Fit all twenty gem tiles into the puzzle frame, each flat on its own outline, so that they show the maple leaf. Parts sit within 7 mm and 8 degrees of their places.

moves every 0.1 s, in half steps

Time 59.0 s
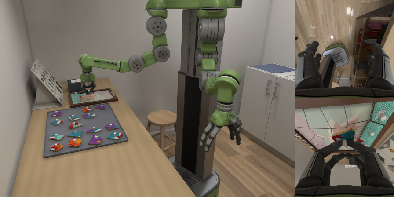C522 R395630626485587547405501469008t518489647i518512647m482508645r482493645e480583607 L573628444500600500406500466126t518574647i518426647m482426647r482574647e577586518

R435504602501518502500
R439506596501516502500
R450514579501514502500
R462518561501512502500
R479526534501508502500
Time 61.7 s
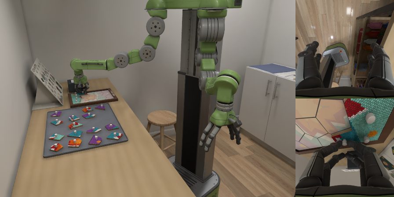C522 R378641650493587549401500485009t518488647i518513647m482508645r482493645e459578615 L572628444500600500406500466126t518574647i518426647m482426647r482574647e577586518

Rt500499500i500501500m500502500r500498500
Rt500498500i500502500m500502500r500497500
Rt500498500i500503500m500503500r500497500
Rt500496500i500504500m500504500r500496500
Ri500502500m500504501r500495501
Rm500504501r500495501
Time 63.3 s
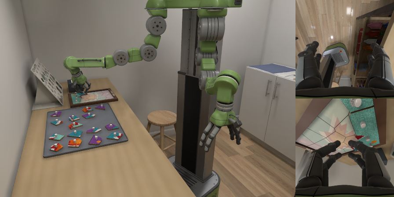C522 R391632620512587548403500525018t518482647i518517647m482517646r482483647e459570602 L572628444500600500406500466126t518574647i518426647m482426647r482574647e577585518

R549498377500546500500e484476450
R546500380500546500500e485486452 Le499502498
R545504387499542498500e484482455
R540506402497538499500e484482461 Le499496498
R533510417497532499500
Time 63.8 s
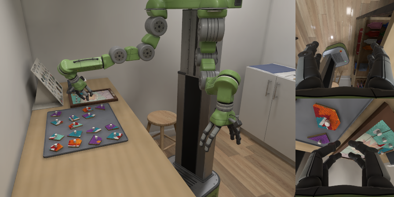C522 R402633590529586541419499559018t518482647i518517647m482517646r482483647e456565590 L573628444500600500406500466126t518574647i518426647m482426647r482574647e577585518

R525514440499526498500
R518516458500518500500
R509512479498510501500
R504502494
hold
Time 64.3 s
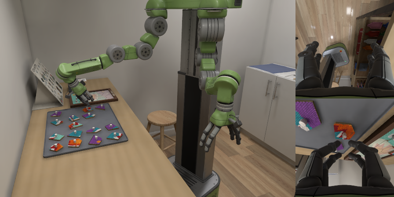C522 R406636580535587536428500569018t518483647i518517647m482517646r482483647e454563586 L573628444500600500406500466126t518574647i518426647m482426647r482574647e577585518

hold
hold
hold
R501514502
R501528502
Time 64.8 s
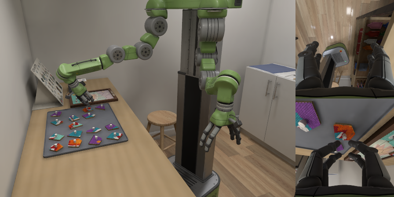C522 R406638580535587536428500569018t518483647i518517647m482517646r482483647e453563586 L573628444500600500406500466126t518574647i518426647m482426647r482574647e577585518

R503530501
R503522501t500504500i500496500m500498501r500503500
R503514501t500506500i500494500m500496501r500505500
R503508501t500506500m500495500r500505500
R501502502t500503499i500497499m500497499r500503499
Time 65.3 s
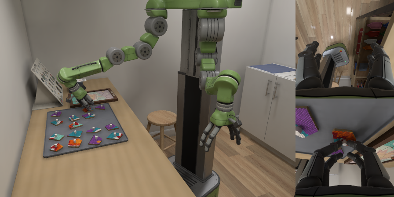C522 R406643580535587536428500569009t518487647i518513647m482513647r482488647e453566586 L573628444500600500406500466126t518574647i518426647m482426647r482574647e577585518

Rt500505497i500492496m500493497r500506497
Ri500493497
Rt500506498i500492497m500495498r500505498
R503496501
R503488501
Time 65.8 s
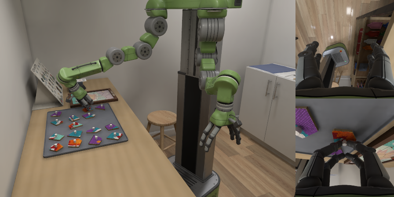C522 R406643580535587536428500569008t518488647i518512646m482508644r482493644e453566586 L573628444500600500406500466126t518574647i518426647m482426647r482574647e577585518

R503476501r500501500
R503466501
R503458501
R503456501
R501470502
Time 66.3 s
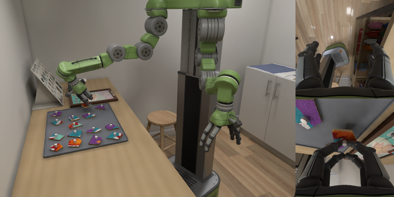C522 R406634580534587536428500569008t518488647i518512646m482508644r482493644e454561586 L573628444500600500406500466126t518574647i518426647m482426647r482574647e577585518

hold
hold
R503498501
hold
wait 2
R501498502
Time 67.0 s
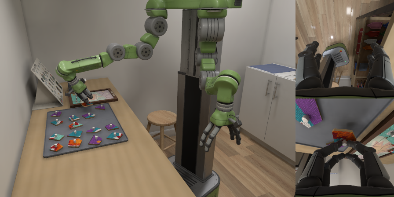C522 R406633580535587536428500569008t518488647i518512646m482508644r482493644e454560586 L573628444500600500406500466126t518574647i518426647m482426647r482574647e577585518

B502503501
B508513505
B517526510
B524539515
B529546518
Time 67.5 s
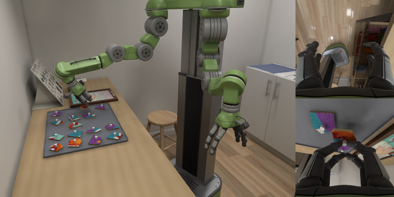C522 R407633571534587536427501568008t518488647i518512646m482508644r482493644e455560572 L576627438500600499406500465126t518574647i518426647m482426647r482574647e580585507

B530548519
B528545518
B522536514
B514523509
hold
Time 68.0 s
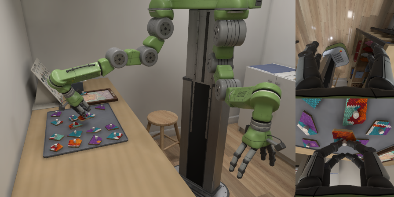C522 R414633531531586539423499563008t518488647i518512646m482508644r482493644e461560543 L591629409500600501409500459126t518574647i518426647m482426647r482574647e589585485

hold
hold
hold
hold
hold
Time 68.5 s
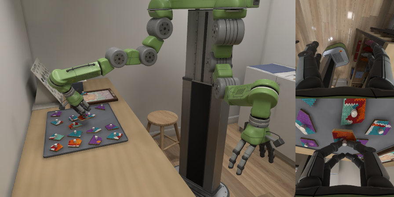C522 R413633533532587538423500563008t518488647i518512646m482508644r482493644e460560543 L590627411500600500409500459126t518574647i518426647m482426647r482574647e589585485

hold
hold
hold
hold
R500498504500498500500
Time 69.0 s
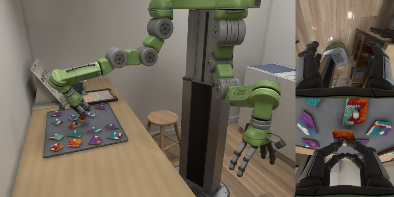C522 R414633532532587539423500563008t518488647i518512646m482508644r482493644e460560543 L591628411500600500409500459126t518574647i518426647m482426647r482574647e589585485

R499492513500488500500e509512505
R496486527500476500500e520526513
R491486547500466500500e528540521 Le499500498
R486488562500456500500e533544528 Le499496498
R481492575500446500500
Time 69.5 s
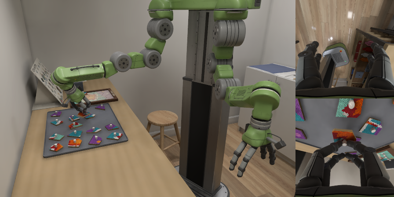C522 R411631541522587545410500543008t518488647i518512646m482508644r482493644e466568547 L591628410500600500409500459126t518574647i518426647m482426647r482574647e589585485

R477496583500440500500
R477498587502436499500
R476498590502434499500
R476498590502434499500e553558545 Le499498498
R476498590500434500500
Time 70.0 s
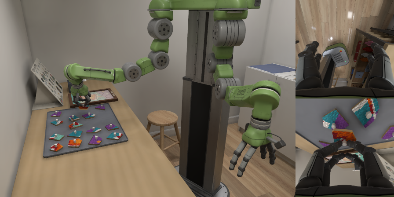C522 R404630564495587549401501488008t518488647i518512646m482508644r482493644e479584559 L591628410500600500409500459126t518574647i518426647m482426647r482574647e589585485

R477498587500432500500
R477498587503432501500
R477498587503432501500
R476498585502432499500
R476500585500432500500
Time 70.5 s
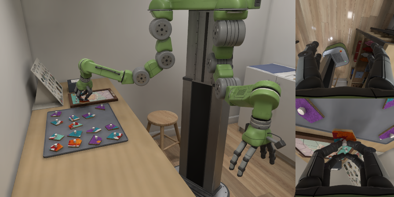C522 R397630584470587539421501438008t518488647i518512646m482508644r482493644e491594570 L591628411500600500409500459126t518574647i518426647m482426647r482574647e589585485

R476500585501434502500
R478498584501434502500
R478498584503432501500
R478498584503432501500
R478502584502434499500
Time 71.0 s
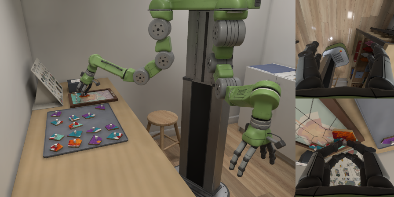C522 R390630605453587516470501405008t518488647i518512646m482508644r482493644e491595580 L591628411500600500409500459126t518574647i518426647m482426647r482574647e589585485

R478500584500434500500
R482502585500434500500
R483504580503436501500
R484508573503442501500
R488510561501450502500
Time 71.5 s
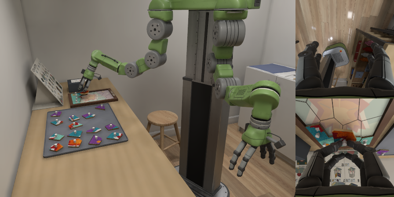C522 R384632628453587485532501405008t518488647i518512646m482508644r482493644e478588597 L590628411500600500409500459126t518574647i518426647m482426647r482574647e589585485

R492514549501458502500
R497518529502472499500
R501520513502484499500
R503514503
R503504501501498502500
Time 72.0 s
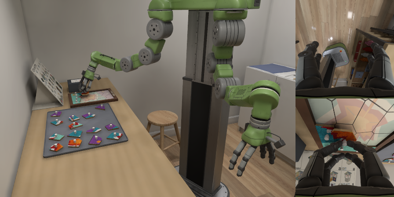C522 R382636635458587474553501415008t518488647i518512646m482508644r482493644e472583606 L590628411500600500409500459126t518574647i518426647m482426647r482574647e589585485

hold
R502496499
R504498499
R503502497
R504508494
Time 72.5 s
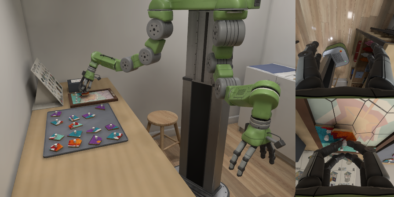C522 R383637634457587474553501415008t518488647i518512646m482508644r482493644e472583606 L590628411500600500409500459126t518574647i518426647m482426647r482574647e589585485

R504508494i500493498
R503508497
R502508499
R503510501
R501508502502502499500
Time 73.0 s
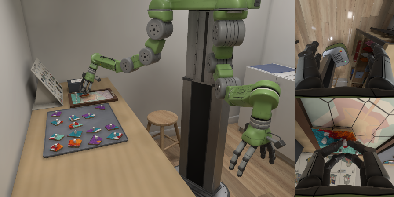C522 R383640634457587474553501415008t518488647i518512647m482508644r482493644e473584605 L590628411500600500409500459126t518574647i518426647m482426647r482574647e589585485

R499504503
R498500501
Rt500504498i500494498
R503500501t500501499i500498499m500499500
R503500501t500499500i500501500m500501500r500499500
